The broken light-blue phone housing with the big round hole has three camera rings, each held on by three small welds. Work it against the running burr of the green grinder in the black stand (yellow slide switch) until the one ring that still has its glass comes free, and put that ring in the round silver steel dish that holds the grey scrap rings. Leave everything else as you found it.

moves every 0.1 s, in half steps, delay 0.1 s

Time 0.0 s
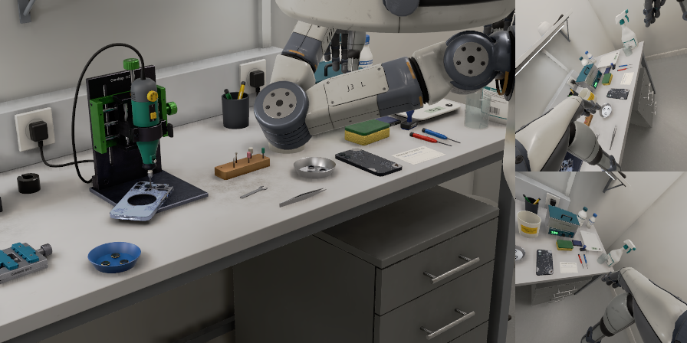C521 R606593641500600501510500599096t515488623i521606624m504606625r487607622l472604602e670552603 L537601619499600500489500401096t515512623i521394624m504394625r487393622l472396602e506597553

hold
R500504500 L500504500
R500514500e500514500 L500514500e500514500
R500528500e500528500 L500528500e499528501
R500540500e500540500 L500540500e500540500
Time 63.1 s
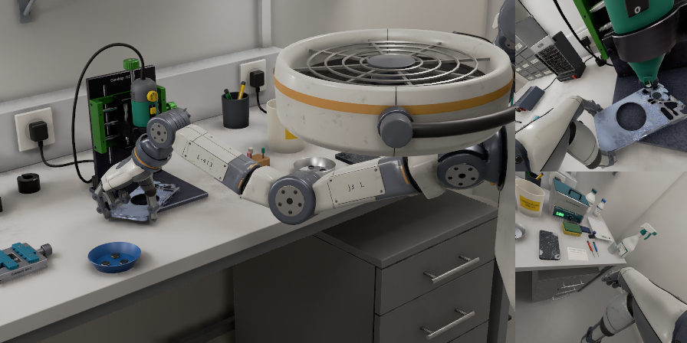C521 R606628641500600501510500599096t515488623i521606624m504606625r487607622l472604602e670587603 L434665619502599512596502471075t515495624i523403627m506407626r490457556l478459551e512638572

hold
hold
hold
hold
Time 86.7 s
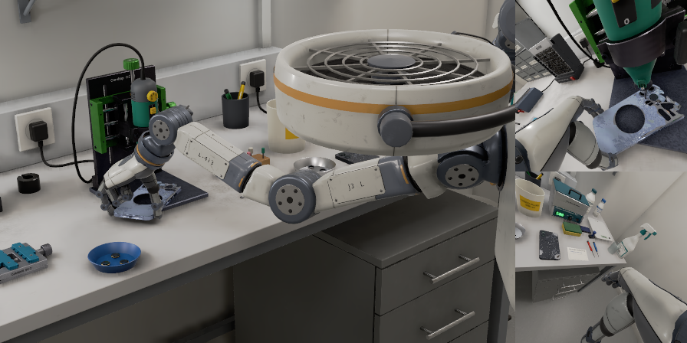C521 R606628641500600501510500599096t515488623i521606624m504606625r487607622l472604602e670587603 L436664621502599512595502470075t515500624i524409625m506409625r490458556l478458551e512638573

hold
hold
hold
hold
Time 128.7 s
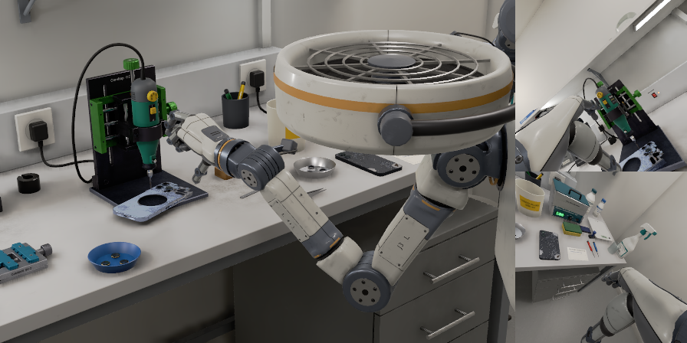C521 R606628641500600501510500599096t515488623i521606624m504606625r487607622l472604602e670587603 L461634623443557559540582459087t515512623i520394624m505426619r490460566l478461559e541672563

Lm501519467
hold
Lm500502493
hold
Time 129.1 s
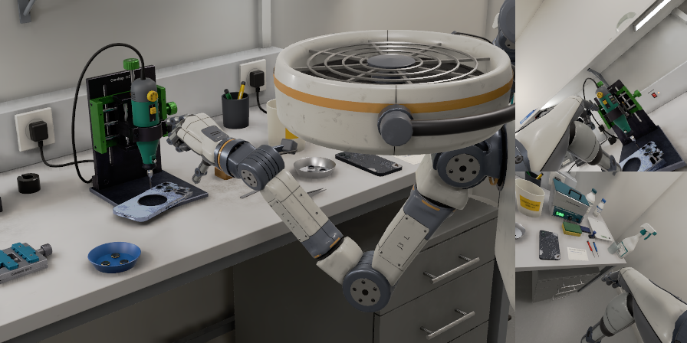C521 R606628641500600501510500599096t515488623i521606624m504606625r487607622l472604602e670587603 L461634623443557559540582459071t515512623i516394624m506456579r490460566l478461559e541672563

hold
hold
hold
hold
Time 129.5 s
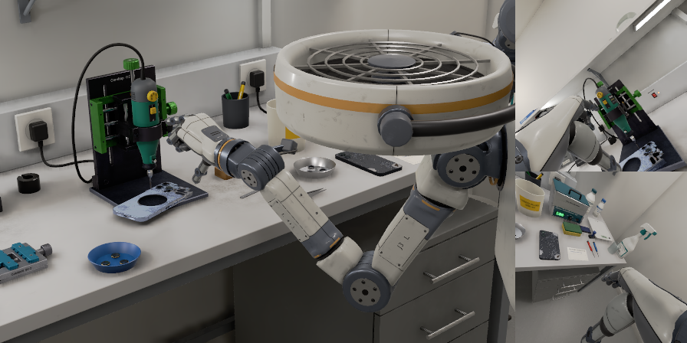C521 R606628641500600501510500599096t515488623i521606624m504606625r487607622l472604602e670587603 L461634623443557559540582459071t515512623i516394624m506457575r490460566l478461559e541672563

hold
hold
hold
hold
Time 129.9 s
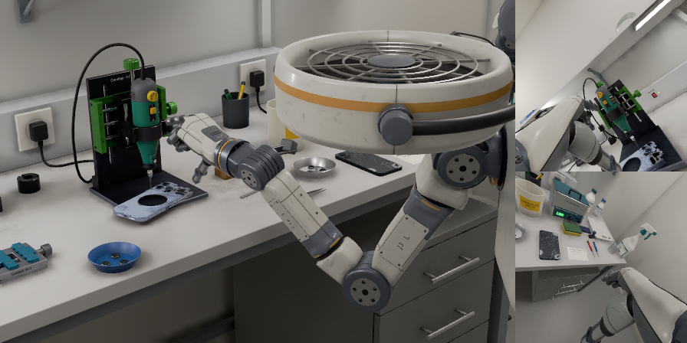C521 R606628641500600501510500599096t515488623i521606624m504606625r487607622l472604602e670587603 L461634623443557559540582459071t515512623i516394624m506457575r490460566l478461559e541672563

hold
hold
hold
hold
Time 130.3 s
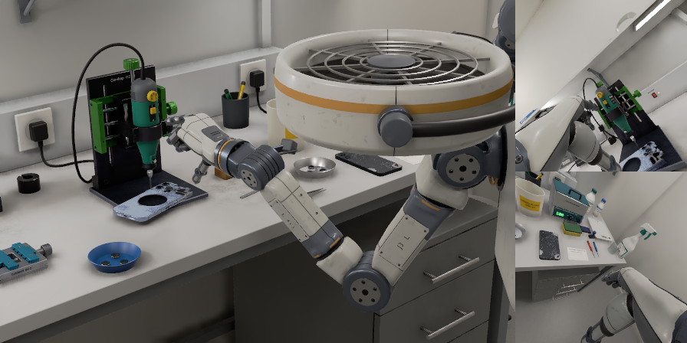C521 R606628641500600501510500599096t515488623i521606624m504606625r487607622l472604602e670587603 L461634623443557559540582459071t515512623i516394624m506457575r490460566l478461559e541672563

hold
hold
hold
hold
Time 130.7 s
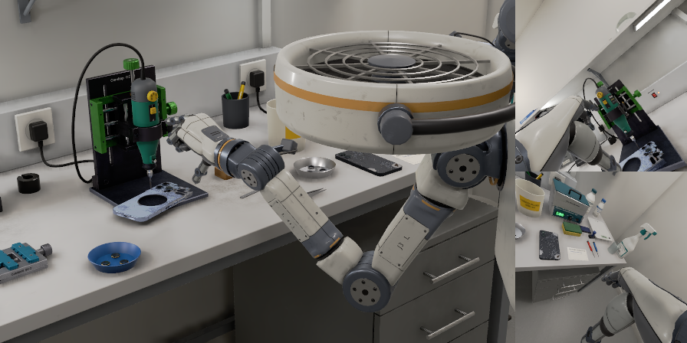C521 R606628641500600501510500599096t515488623i521606624m504606625r487607622l472604602e670587603 L461634623443557559540582459071t515512623i516394624m506457575r490460566l478461559e541672563

hold
hold
hold
hold
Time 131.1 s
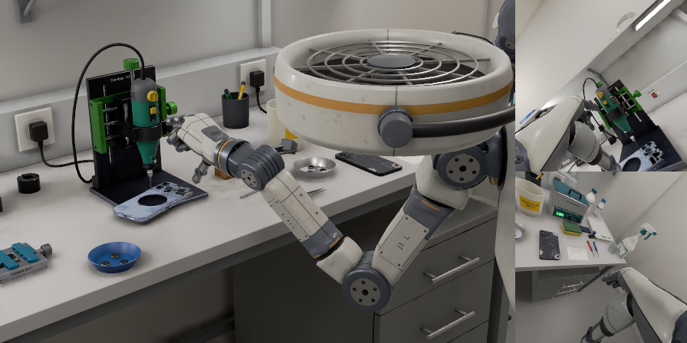C521 R606628641500600501510500599096t515488623i521606624m504606625r487607622l472604602e670587603 L461634623443557559540582459071t515512623i516394624m506457575r490460566l478461559e541672563

hold
hold
hold
hold
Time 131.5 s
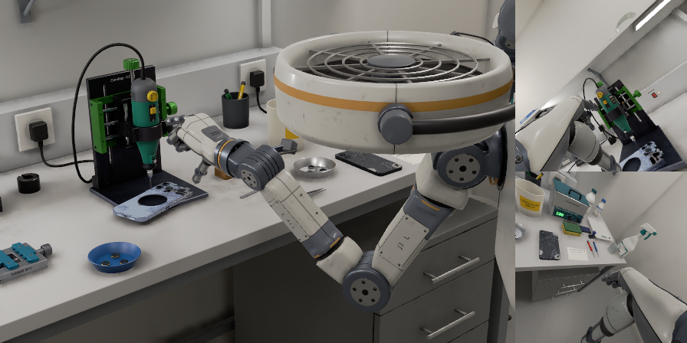C521 R606628641500600501510500599096t515488623i521606624m504606625r487607622l472604602e670587603 L461634623443557559540582459071t515512623i516394624m506457575r490460566l478461559e541672563

L489492517
L479484535
L473478544
L475478542
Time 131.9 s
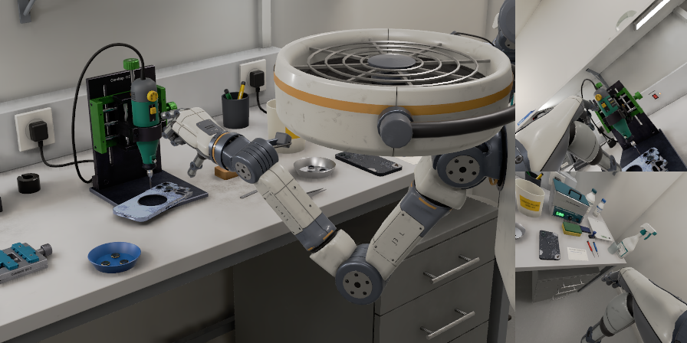C521 R606628641500600501510500599096t515488623i521606624m504606625r487607622l472604602e670587603 L458632628443557559540582459071t515512623i516394624m506457575r490460566l478461559e539670565

L480486534
L486494523
L489500517
L490504513
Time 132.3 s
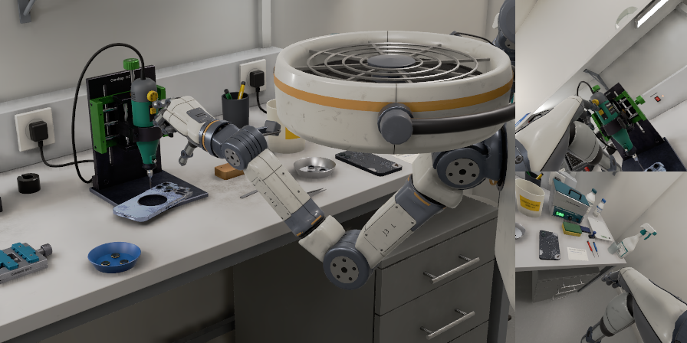C521 R606628641500600501510500599096t515488623i521606624m504606625r487607622l472604602e670587603 L454629635442557558540582459071t515512623i516394624m506457575r490460566l478461559e534666570

L494506508
L496510504
L497516503
L497520503
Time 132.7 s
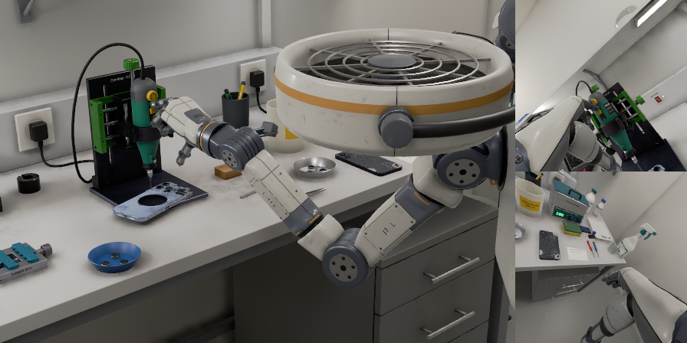C521 R606628641499600501510499599096t515488623i521606624m504606625r487607622l472604602e670587603 L453630636442556559539583460071t515512623i515394623m506457575r490460566l478461559e534666571

L497522503
L497524503
L496526504i500505502
L496526504i500508503
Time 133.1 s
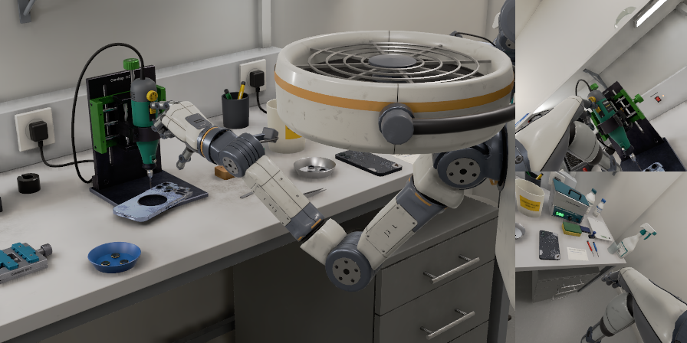C521 R606628641499600501510499599096t515488623i521606624m504606625r487607622l472604602e670587603 L453632636441555559538583460075t515512623i515388621m506457575r490460566l478461559e535667570

Li500511504
L497518503i500512504
L506508494i500510503
L514506486i500510503
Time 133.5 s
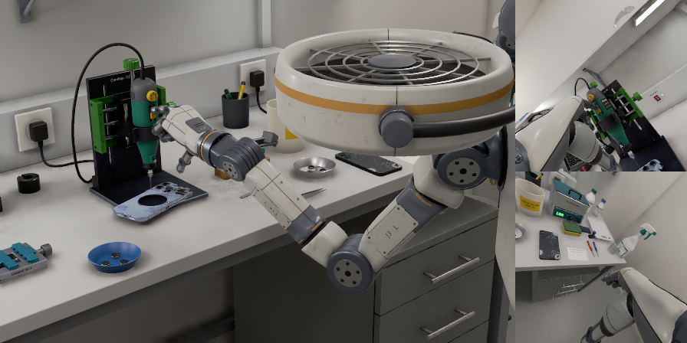C521 R606628641500600501510499599096t515488623i521606624m504606625r487607622l472604602e670587603 L453634636441555559538583460073t515512623i515391622m506457575r490460566l478461559e536667569

L517502483i500510503
L516494482i500499500
R500500500 L510496487i500495499
Li500494499
